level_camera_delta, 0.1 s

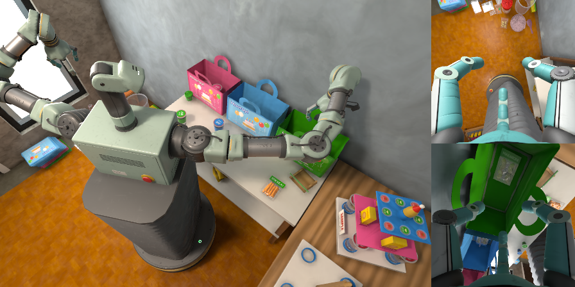R 445 759 639, 2 100 2, -77 3 -64, 69, tips 0 -42 147, 37 21 147, -36 21 146. L -668 659 888, -14 95 28, 45 -19 87, 71, tips 0 44 146, 38 -22 147, -38 -22 146. Base. Camera 1033, 0 82 57, 100 0 0

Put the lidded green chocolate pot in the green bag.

R432485536500458497492t500502500i497499500m502499500 L500500500500500500501t500500500i500500500m500500500 B500500500
